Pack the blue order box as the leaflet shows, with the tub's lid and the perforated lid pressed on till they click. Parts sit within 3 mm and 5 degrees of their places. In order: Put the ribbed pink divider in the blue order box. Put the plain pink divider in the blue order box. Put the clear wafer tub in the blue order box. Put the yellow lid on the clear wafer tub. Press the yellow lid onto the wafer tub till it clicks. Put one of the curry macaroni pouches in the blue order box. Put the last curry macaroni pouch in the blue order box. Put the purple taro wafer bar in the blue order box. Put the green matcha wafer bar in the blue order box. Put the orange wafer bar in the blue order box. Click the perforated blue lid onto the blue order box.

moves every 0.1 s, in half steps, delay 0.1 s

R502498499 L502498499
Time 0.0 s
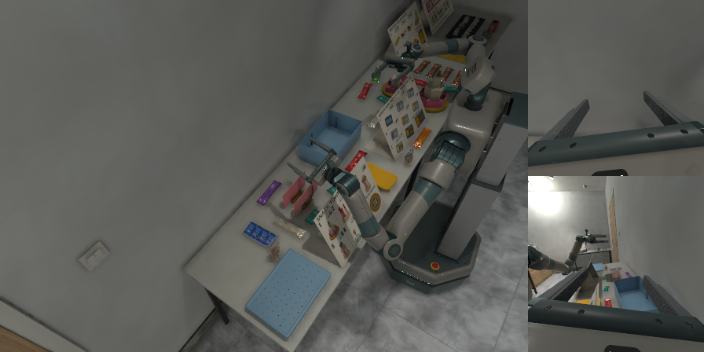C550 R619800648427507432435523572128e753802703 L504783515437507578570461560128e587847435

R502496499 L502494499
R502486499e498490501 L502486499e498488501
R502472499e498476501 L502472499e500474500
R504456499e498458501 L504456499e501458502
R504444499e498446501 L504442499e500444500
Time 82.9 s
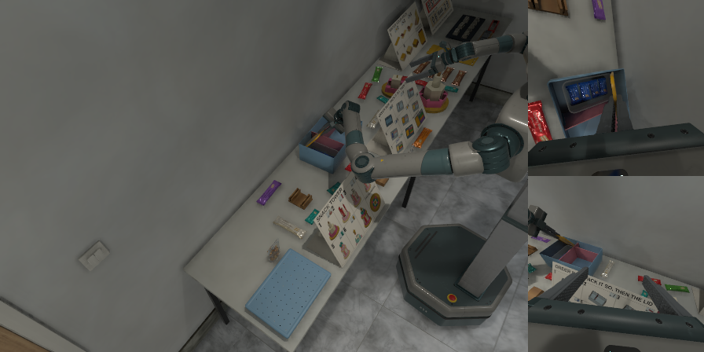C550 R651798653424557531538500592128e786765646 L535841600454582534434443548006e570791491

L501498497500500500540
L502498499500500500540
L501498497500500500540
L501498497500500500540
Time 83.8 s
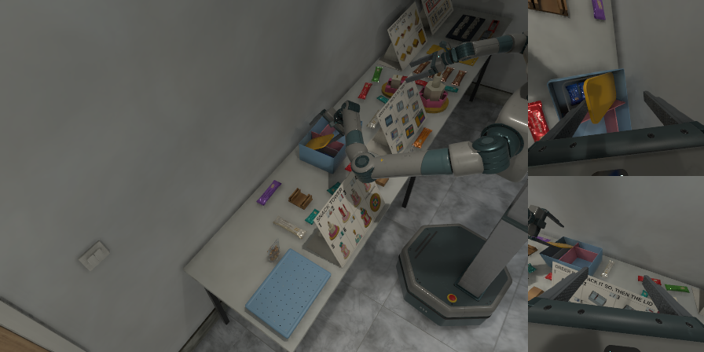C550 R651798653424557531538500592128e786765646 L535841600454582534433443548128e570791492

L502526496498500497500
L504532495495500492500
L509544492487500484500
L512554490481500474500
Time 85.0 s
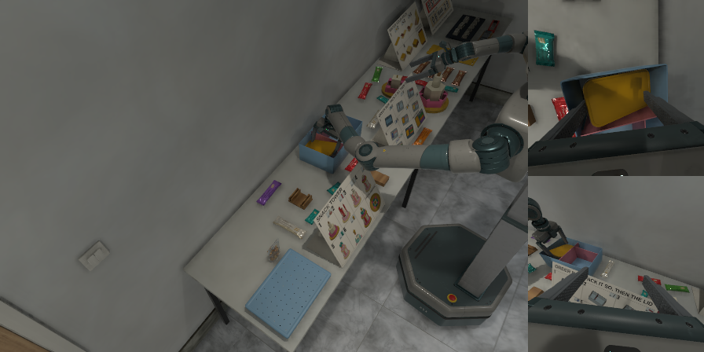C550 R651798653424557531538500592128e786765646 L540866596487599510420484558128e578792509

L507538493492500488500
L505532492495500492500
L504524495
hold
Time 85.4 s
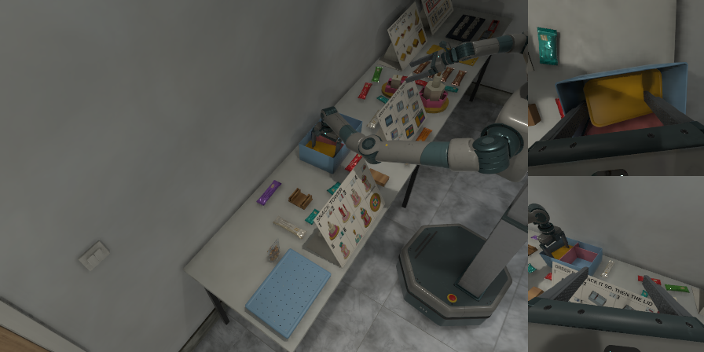C550 R651798653424557531538500592128e786765646 L541873595495600504419494559128e582791517

hold
hold
L501498494500500500500
hold
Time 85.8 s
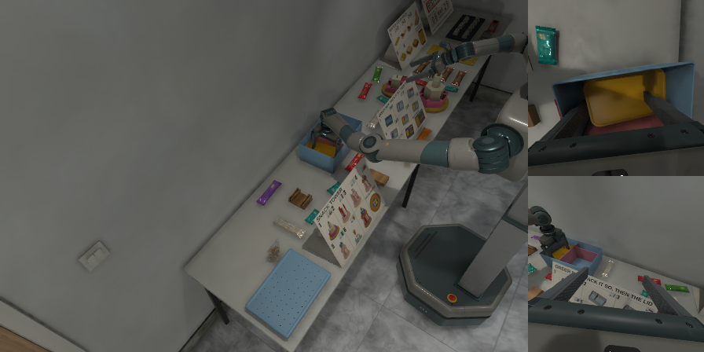C550 R651798653424557531538500592128e786765646 L541875595496600503419495559128e583791519

hold
L503496493497500495500
L506496491495500492500
L507496493495500492500
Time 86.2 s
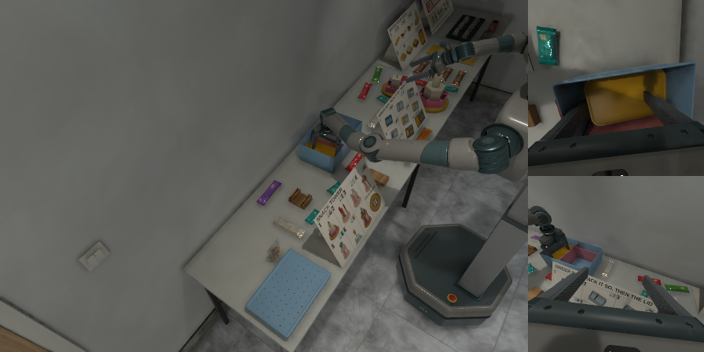C550 R651798653424557531538500592128e786765646 L541875595497600502419496559128e584791519

hold
hold
hold
hold
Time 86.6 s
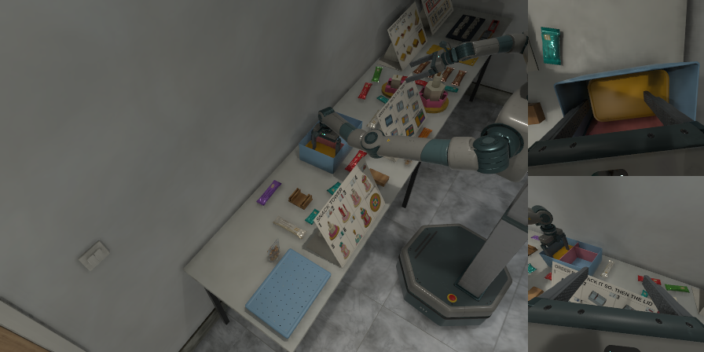C550 R651798653424557531538500592128e786765646 L542875595500600500419500559128e585789523

hold
hold
L504496495
hold
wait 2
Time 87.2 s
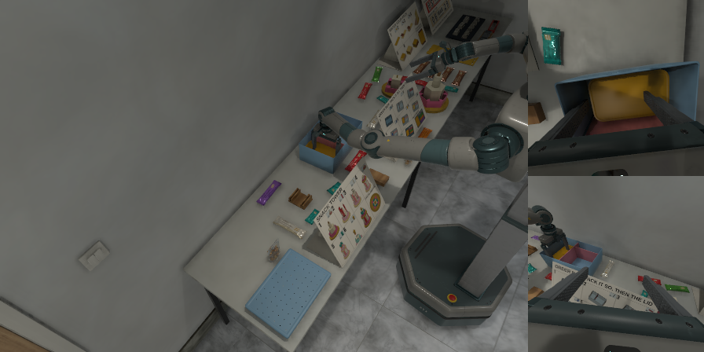C550 R651798653424557531538500592128e786765646 L542875595500600500419500559128e585790522

hold
L494486502499500498500
L489478505
L488476508
hold
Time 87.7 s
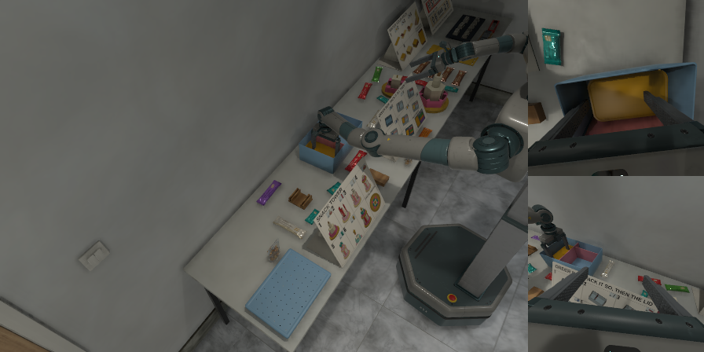C550 R651798653424557531538500592128e786765646 L541874595500600500419500559128e586788525

hold
hold
hold
L503496493
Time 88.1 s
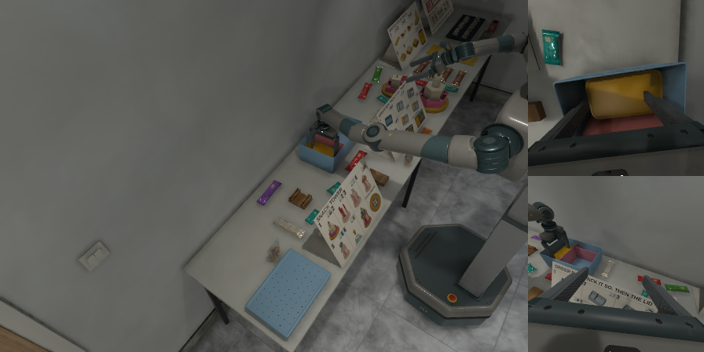C550 R651798653424557531538500592128e786765646 L540872596501600500419501559128e588785528

hold
hold
hold
hold
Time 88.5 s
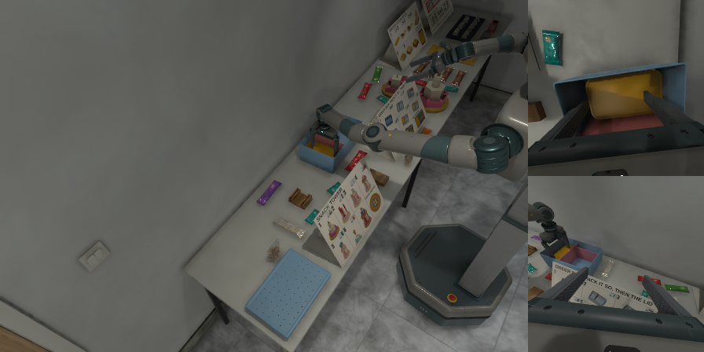C550 R651798653424557531538500592128e786765646 L540872596501600500419501559128e588785528

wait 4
R497498495 L502496489500498500500 B500500499
R492498491500498500500 L499496479 B501500496
R483498485500496500500 L494498466500496500500 B503501491
R473498477500494500500 L489498450500494500500 B504501486
R464498471500492500500 L484498439500492500500 B505501483
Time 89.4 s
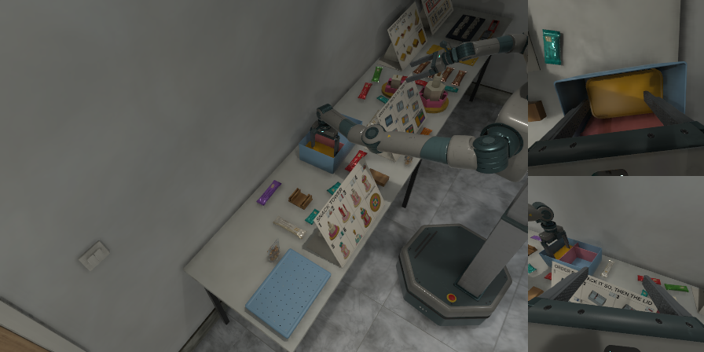C550 R652798653424557532539500592128e786766646 L540872596500600499419501559128e586787526

R458496466500490500500 L481498429500490500500 B506501481
R457496462500490500500 L480498422500488500500 B506502479
R453496462500490500500 L477498420502488499500 B506502478
R456498460500490500500 L479498421502490499500 B506502480
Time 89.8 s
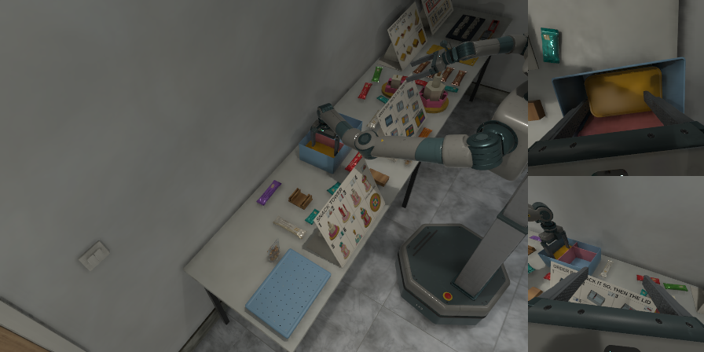C550 R652798654424557532539500592128e787767646 L541872598500600499420500559128e578791522

R460498465500490500500 L480496427502490499500 B505501482
R465498472500492500500 L483498440 B504501485
R474498477500494500500 L488498453500494500500 B503501490
L493496469 B502501495
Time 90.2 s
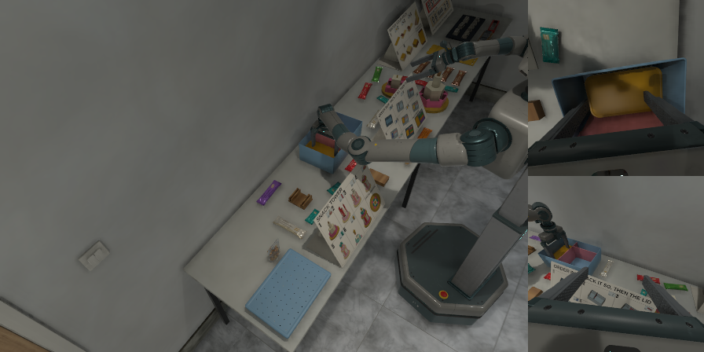C550 R652798654425557532539500592128e787769645 L541872597500600500419500559128e571793518

hold
R498498494
hold
hold
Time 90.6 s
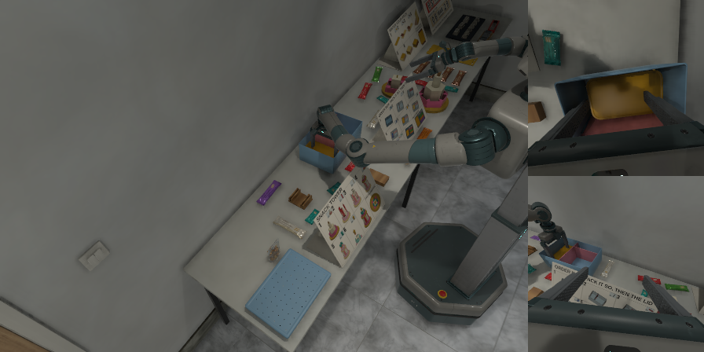C550 R651798653424557532539500592128e786770645 L540872596500600500419500559128e569794516

hold
L486500509
L473502518
L468510521
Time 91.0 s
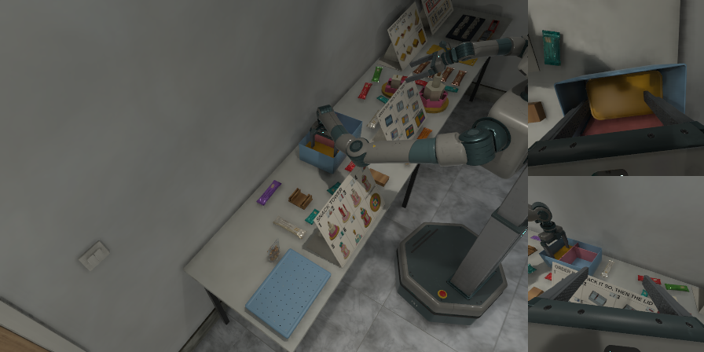C550 R651798653424557532539500592128e785770645 L539872596500600500419500559128e569794516

L476518518
L486522509
L494522502
L499520498
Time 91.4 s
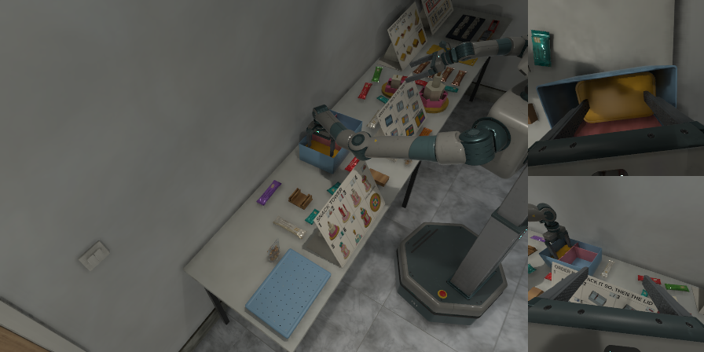C550 R651798653424557532539500592128e785770645 L535875599500600500419501559128e572792523

L500518497
L500518497
L502524496
L502526496
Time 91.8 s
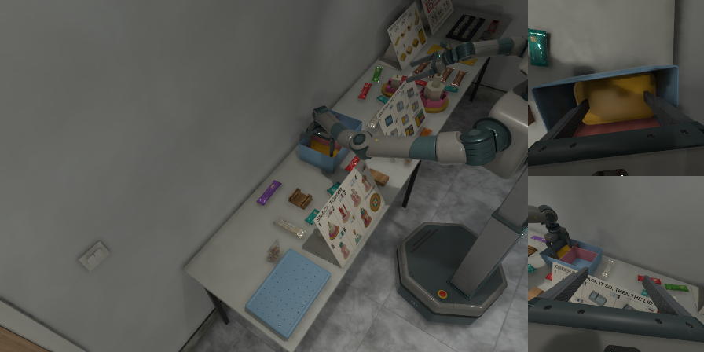C550 R652798653424557532539500592128e786770645 L535876599500600500419500559128e573792525

hold
hold
hold
hold
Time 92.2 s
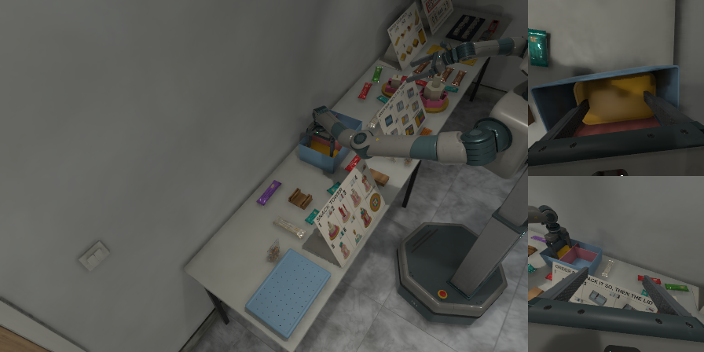C550 R652798653424557532539500592128e785770645 L535876599500600500419500559128e574792526

L502514496
L502506496
L505504493
L508504494
L511504491
